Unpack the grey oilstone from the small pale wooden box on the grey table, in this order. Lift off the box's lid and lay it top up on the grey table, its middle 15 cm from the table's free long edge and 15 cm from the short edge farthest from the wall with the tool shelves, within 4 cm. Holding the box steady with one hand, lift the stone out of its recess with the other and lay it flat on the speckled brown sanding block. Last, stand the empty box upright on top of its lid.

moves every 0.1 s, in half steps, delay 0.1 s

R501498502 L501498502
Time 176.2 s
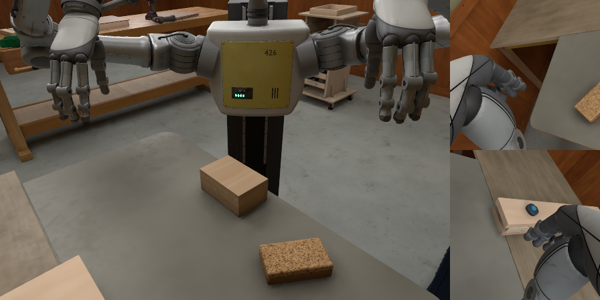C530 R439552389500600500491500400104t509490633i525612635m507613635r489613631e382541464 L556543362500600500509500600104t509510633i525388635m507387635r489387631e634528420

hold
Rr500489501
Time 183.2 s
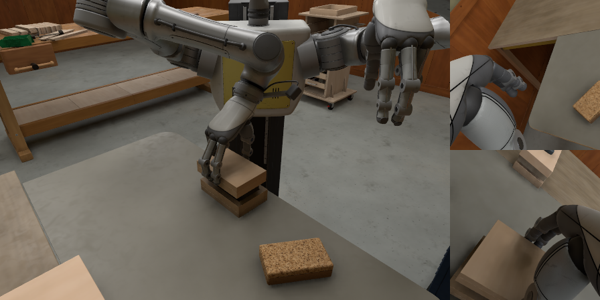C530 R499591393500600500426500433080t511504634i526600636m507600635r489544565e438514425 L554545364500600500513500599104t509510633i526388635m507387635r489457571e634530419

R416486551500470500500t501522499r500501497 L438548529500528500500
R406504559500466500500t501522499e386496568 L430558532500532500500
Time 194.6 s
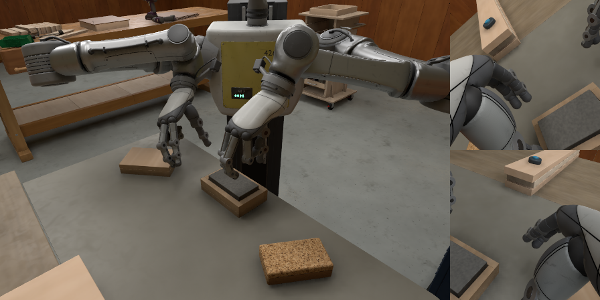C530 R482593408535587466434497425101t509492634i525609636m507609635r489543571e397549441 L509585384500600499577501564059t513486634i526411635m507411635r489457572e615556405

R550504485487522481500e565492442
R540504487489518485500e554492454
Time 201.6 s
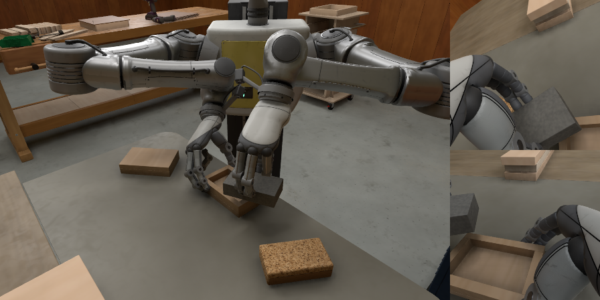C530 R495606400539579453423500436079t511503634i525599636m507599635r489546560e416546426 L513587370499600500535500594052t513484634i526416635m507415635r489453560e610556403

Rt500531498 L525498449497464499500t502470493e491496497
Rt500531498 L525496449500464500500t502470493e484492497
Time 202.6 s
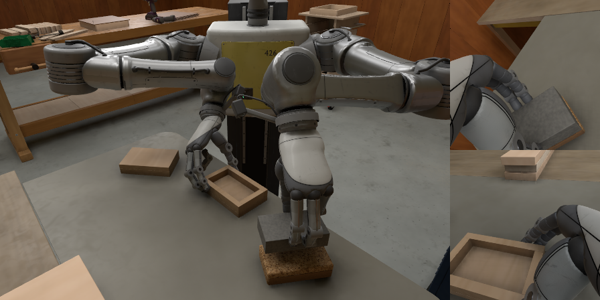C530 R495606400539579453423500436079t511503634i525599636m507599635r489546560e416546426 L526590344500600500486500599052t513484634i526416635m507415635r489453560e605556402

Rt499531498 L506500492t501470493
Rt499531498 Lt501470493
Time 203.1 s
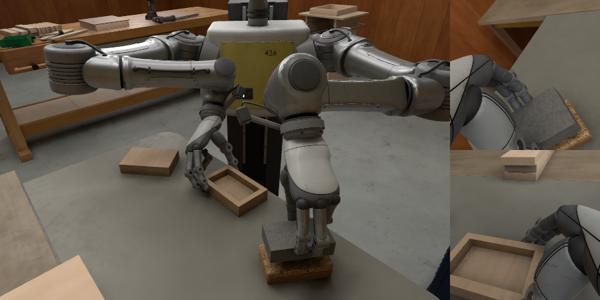C530 R495606401539579453423500436079t511503634i525599636m507599635r489546560e416546426 L526591342500600499486501599052t513484634i526416635m507415635r489453560e605557402

Rt499531498 L501516502t501470493
Rt499531498 L499522504t501470493
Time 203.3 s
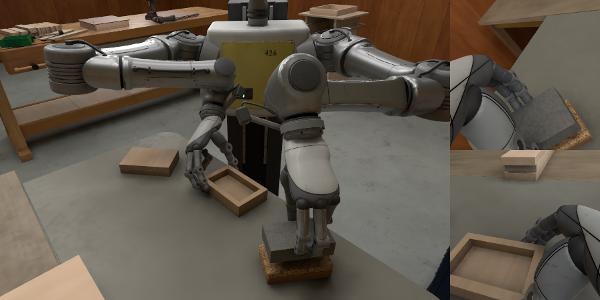C530 R495606401539579453423500436079t511503634i525599636m507599635r489546560e416546426 L527592342500600499486501599052t513484634i526416635m507415635r489453560e606558402

Rt499531498 L499518504t501470493
Rt499531498 L501510502t501470493
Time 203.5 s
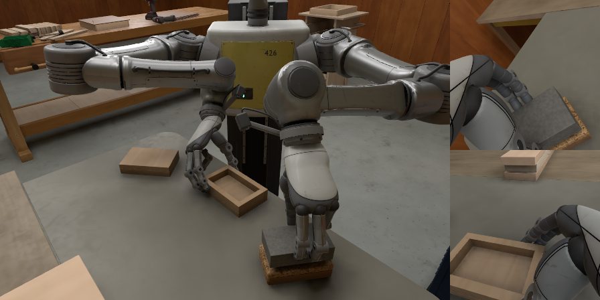C530 R495606400539579453423500436079t511503634i525599636m507599635r489546560e416546426 L526595342500600499486501599052t513484634i526416635m507415635r489453560e606559402

Rt499531498 Lt501470493
Rt499531498 Lt501470493
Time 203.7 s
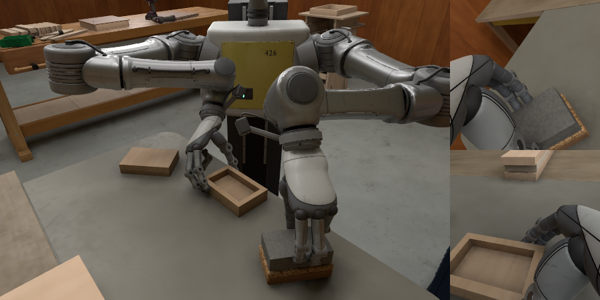C530 R495606400539579453423500436079t511503634i525599636m507599635r489546560e416546426 L526596342500600499486501599052t513484634i526416635m507415635r489453560e606560402

Rt499531497 Lt501470493
Rt499531497 Lt501470493
R501486502t499531498 L501498504t500485498i499508499m500507498
R501464502t499531498 Lt500499500i500501500m500501500
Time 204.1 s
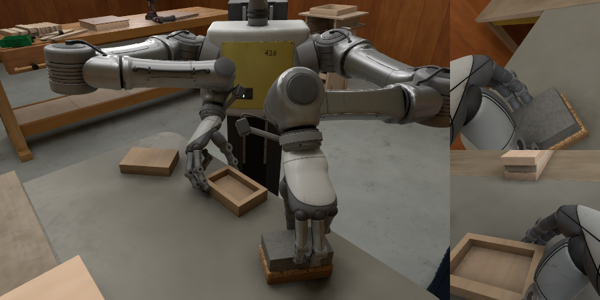C530 R495606401539579453423500436079t511503634i525599636m507599635r489546560e416546426 L526596342500600499487501599052t513484634i526416635m507415635r489453560e606560402

R499438504t499531498 Lt500501500i500499500m500499500
R496416506500498500500t499531498
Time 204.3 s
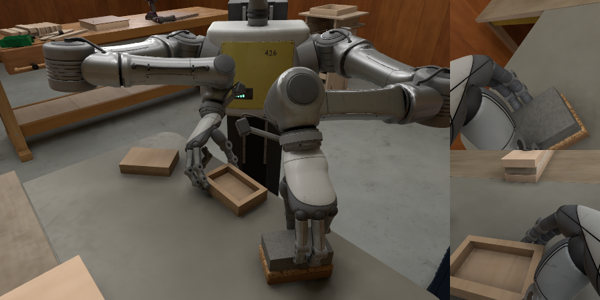C530 R495602400539579453423500436079t511503634i525599636m507599635r489546560e415541427 L526596342500600499486501599055t513485634i526415635m507414635r489453560e606560402

R475412513500490500500t499531498 Lt500500499i500499500m500499500
R446422522500480500500t499532498m500485499 Lt500501500i500499500
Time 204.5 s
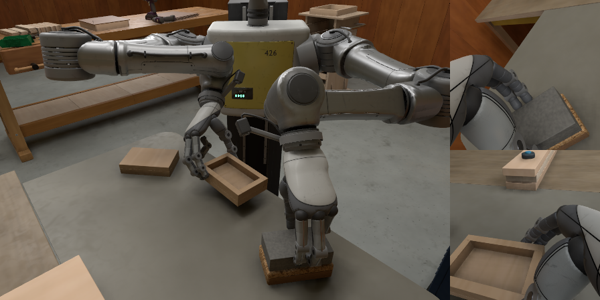C530 R494595401539579453423500436079t511503634i525599636m507599635r489546560e414538429 L526596342500600499487501599056t513486634i526414635m507414635r489453560e606560402

R437446527499480498500t499532498 L499494503t499504500i500495500m500496500
R453474522499484498500t499532498 L497488503t499507500i500492500m500492500r500502505
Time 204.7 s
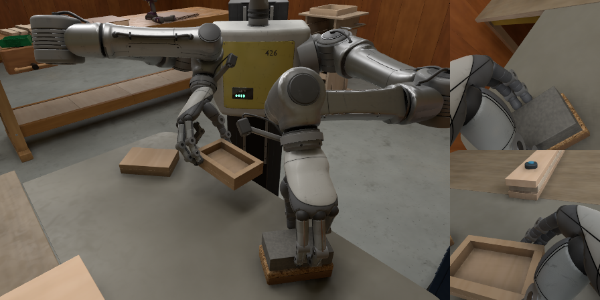C530 R488585404543579457429500429079t511503634i525599636m507599635r489546560e399531444 L527596342500600499487501599058t512487633i526413635m507413635r489453560e606560402

R473492513500488500500t499531497e451514554 L501484502t499508500i500490500m500490500r500501505
R482498510500490500500t499531497e457550535 L504484499r500501506
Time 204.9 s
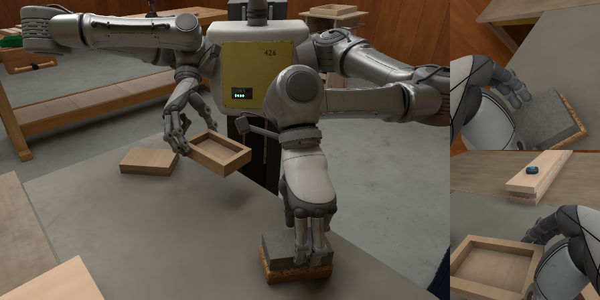C530 R483583406546579459433500426079t511503634i526599636m507599635r489546560e394531450 L526595343500600499487501599068t512492634i526407636m507407635r489454563e606559402

R484498509500492500500t499531497e458594520 L504484499r500501505
R485498511498490501500t499531497e468646506 L501484502r500502505
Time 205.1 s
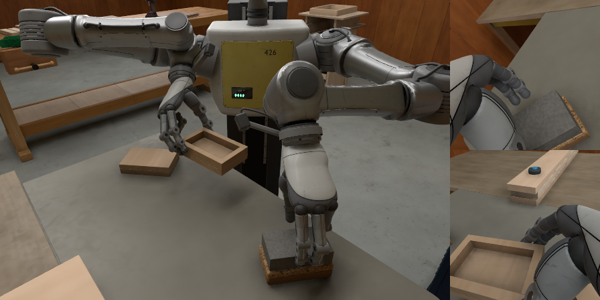C530 R482583406547579461435500424079t511503634i526599636m507599635r489546560e389540453 L526593342500600499487501599077t511495634i526403636m507403635r489455567e605558402

R477498512497492499500t499531498e477680506 L501482504r500502504e497488497
R472500511499494498500t499531498e483654518 L501482504e498486501
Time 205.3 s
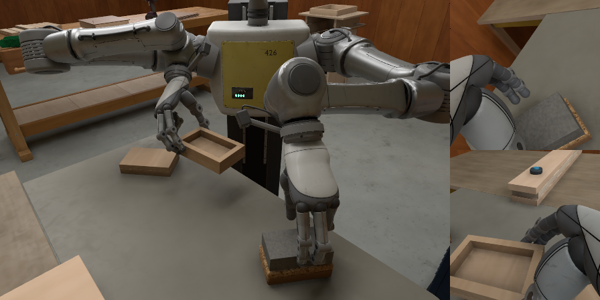C530 R480583408548579462438500421079t511503634i526599636m507599635r489546560e387558453 L526592342500600499487501599078t511496634i526402636m507402635r489456570e605557402

R470500512499494498500t499531498e480608536 L503480503
R454500522499484498500t499531498e451556599 L509458509
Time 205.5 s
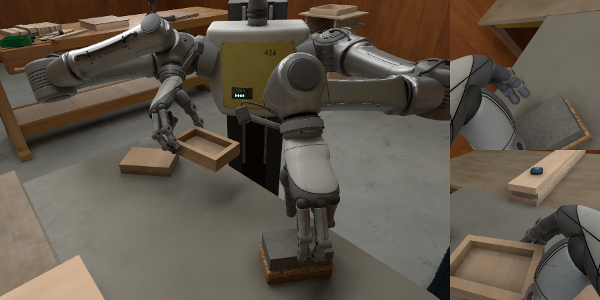C530 R476583409549579464440501420079t511503634i526599636m507599635r489546560e385569457 L526590342500600499487501599078t511496634i526402636m507402635r489457571e605555402

R430500532499476498500t499531498e424508671 L518432515
R420498537497472499500t499531498e429476703 L522426520
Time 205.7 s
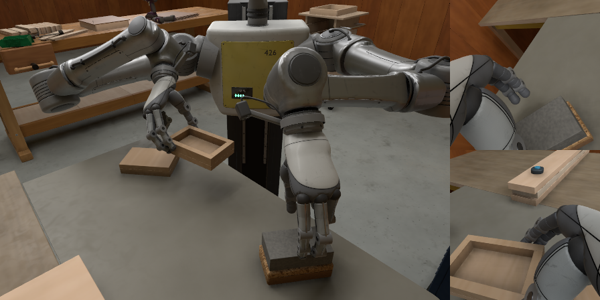C530 R471584411552579468446501416079t511503634i526599636m508599635r489546560e377571473 L527585343500600499487501599078t511496634i526402636m507402635r489457571e607552402

R425496535498474501500t499531497e452472685 L522438522
R435496528498476501500t499531497e479518640 L525454519
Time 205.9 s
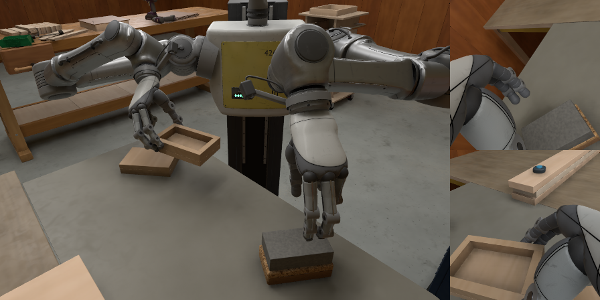C530 R462584415555579473455500411079t511503634i526599636m508599635r489546560e371567494 L529578345500600499486501599078t511496634i526402636m507402635r489457571e608548403

R431498527499474498500t499531498e497570617 L527460516
R416500532499470498500t499531498e510598606 L524464515
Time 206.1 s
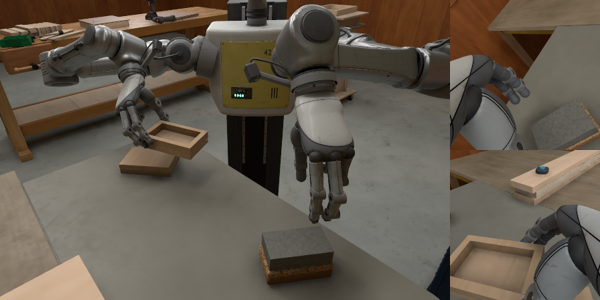C530 R457583417556579476461500408079t511503634i526599636m508599635r489546560e371568500 L531574347500600499487501599078t511496634i526402636m507402635r489457571e610547404

R413512535500472500500t499531498e517600589 L516470516
R429532532500476500500t499531498
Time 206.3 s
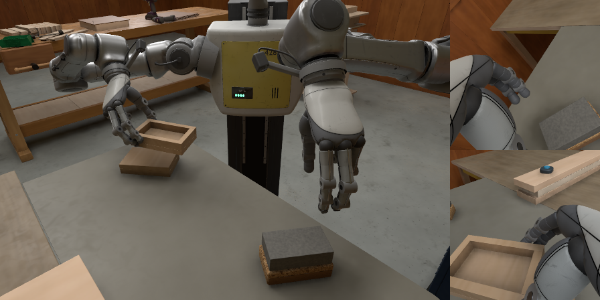C530 R446583421559579484473500404079t511503634i526599636m508599635r489546560e372584516 L534570349500600499487501599078t511496634i526402636m507402635r489457571e612544405

R454550522500484500500t499531498 L505496503
R482558510500492500500t499531497
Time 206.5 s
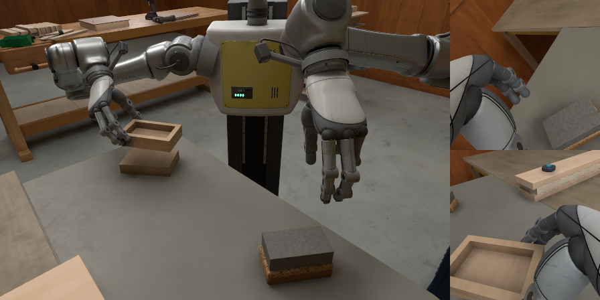C530 R439587425560579488481500402079t511503634i526599636m508599635r489546560e375592522 L534568349500600499487501599078t511496634i526402636m507402635r489457571e612544405

R499554503t499531497
R505542503t499531498 L505498503
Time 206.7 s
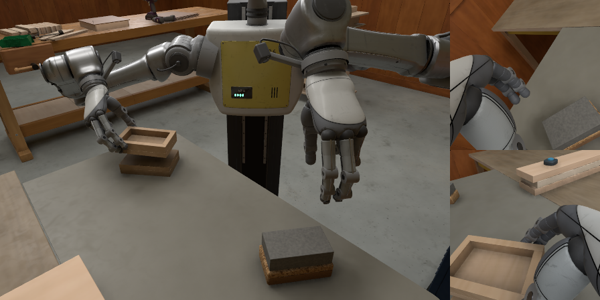C530 R438594425561579489483500401079t511503634i526599636m508599635r489546560e377597524 L534569349500600499487501599078t511496634i526402636m507402635r489457571e612544405

R503526503t499531498
Rt499531498
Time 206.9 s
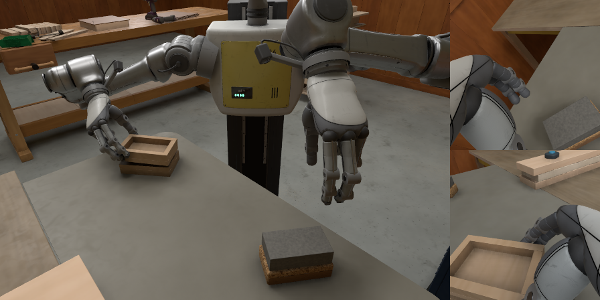C530 R438598425561579489483500401079t511503634i526599636m508599635r489546560e378599525 L534569349500600499487501599078t511496634i526402636m507402635r489457571e612544405

Rt499531498
R503498501t499531497
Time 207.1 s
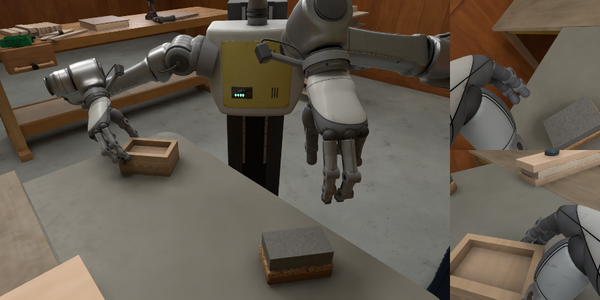C530 R438599425561579489483500401079t511503634i526599636m508599635r489546560e378599525 L534569349500600499487501599078t511496634i526402636m507402635r489457571e612544405

Rt499531497
Rt499531498
Rt499531498
Rt499531498
Rt499531497 L505498503
Rt499531497
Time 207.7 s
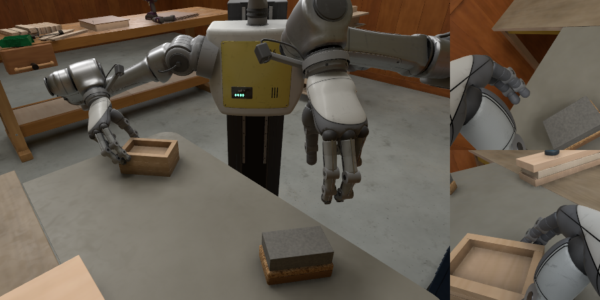C530 R438599425561579490483500401079t511503634i526599636m508599635r489546560e378599525 L534569349500600499487501599078t511496634i526402636m507402635r489457571e612544405

Rt499531497
Rt499531498
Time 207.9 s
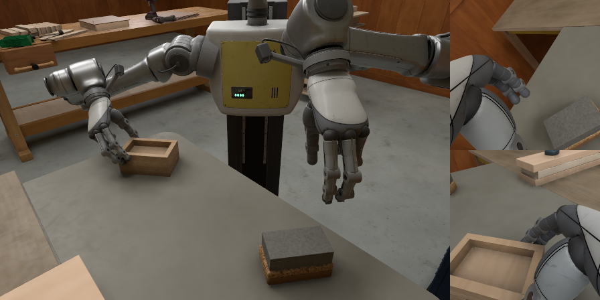C530 R438599425561579490483500401079t511503634i526599636m508599635r489546560e378599525 L535569349500600499487501599078t511496634i526402636m507402635r489457571e613544405

Rt499523499i500489501m499488499 Lt500501500i500499500m500499500
R501500502t499508500i500496500m500496500 Lt499504500i500495500m500495500
Rt500499500i500501500m500501500 Lt499508500i500492500m500492500
R503500501 Lt498510500i500490500m500490500
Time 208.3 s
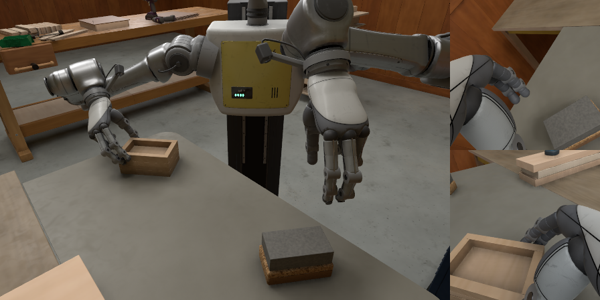C530 R438599425561579489483500401081t511502634i526599635m507599635r489546560e378599525 L535569349500600499487501599084t511499634i526399636m507399635r489457571e613544405

Ri500501500m500501500 Lt498510499i499493500m500490500
Rt500500501i500501500m500501500 Li499495500
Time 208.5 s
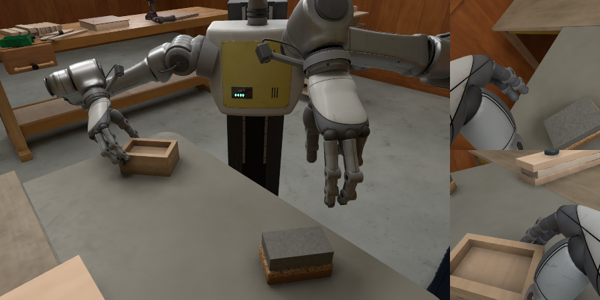C530 R438599425561579489483500401084t510501634i526600635m508600635r489546560e378599525 L535569349500600499487501599098t509506634i526392636m507392636r489457571e613544405

R501494502t500498500i500503500m500503500 Li500497500
R493476504t499494500i500506500m500506500r500499503
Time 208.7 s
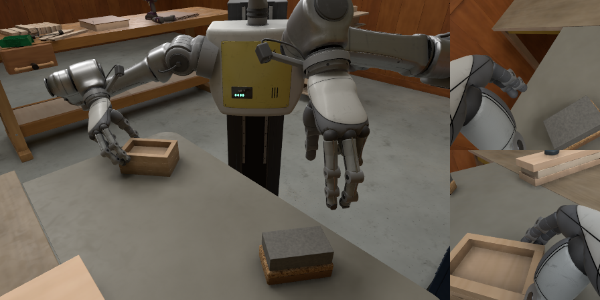C530 R438599425561579489483500401085t510500634i526601635m508601635r489546560e378599525 L535569349500600499487501599104t509510633i525389635m507388636r489457571e613544405

R485456505t499491499i500509500m500509500r500499506
R481436500t499491499i499504501m499509500r500499506
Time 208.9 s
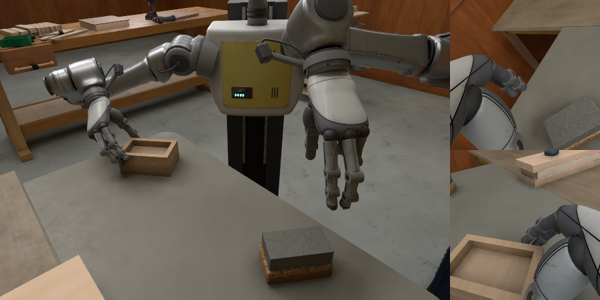C530 R437596425560579489483500401094t510496634i526606636m508605635r489546562e377597525 L535569349500600499487501599104t509510633i526388635m507388635r489457571e613544405

R480424492t499495499i500504499r500499506
R485422482r500499505 L503498501
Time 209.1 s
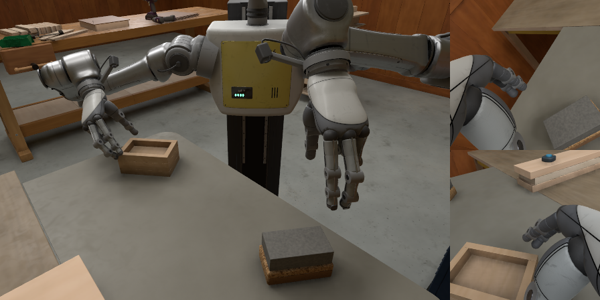C530 R434589425560579489483500402104t509490633i525609636m507612635r489545566e375592522 L535569349500600499487501599104t509510633i526388635m507388635r489457571e613544405

R493426473i500503499r500499504
R499434471
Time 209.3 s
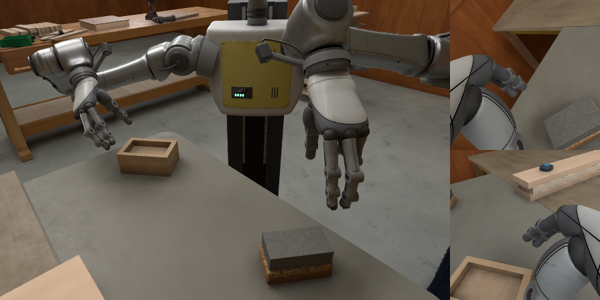C530 R433581423560579490483500401104t509489633i526612635m507613635r489544570e373586518 L535569349500600499486501599104t509510633i526388635m507388635r489457571e613544405

R499442473
R499452479
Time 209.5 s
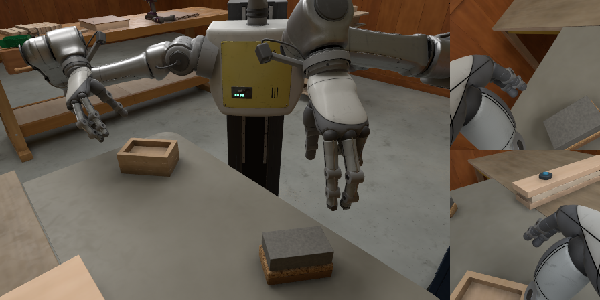C530 R433576420560579490483500401104t509489633i526613635m507613635r489544571e372583516 L535569349500600499487501599104t509510633i526388635m507388635r489457571e613544405

R501464485
R502478493
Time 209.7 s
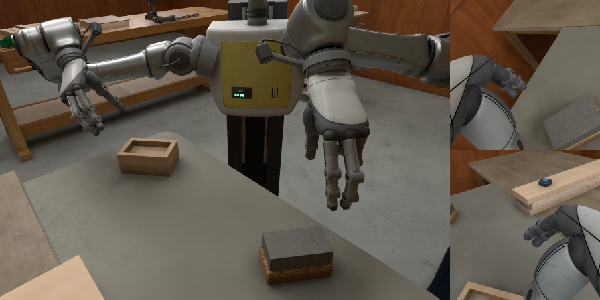C530 R432570417560579490483500401104t509489633i526613635m507613635r489544571e371577511 L535569349500600499487501599104t509510633i526388635m507388635r489457571e613544405

hold
hold
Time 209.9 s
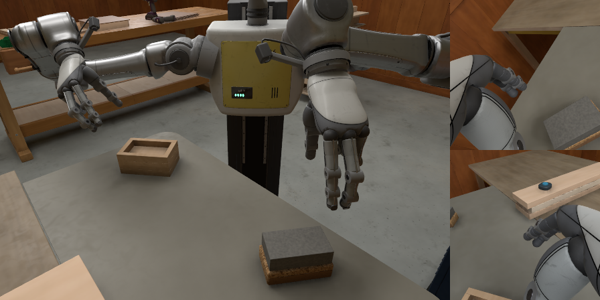C530 R432569416560579490483500401104t509489633i526613635m507613635r489544571e371576511 L535569349500600499487501599104t509510633i526388635m507388635r489457571e613544405

hold
hold
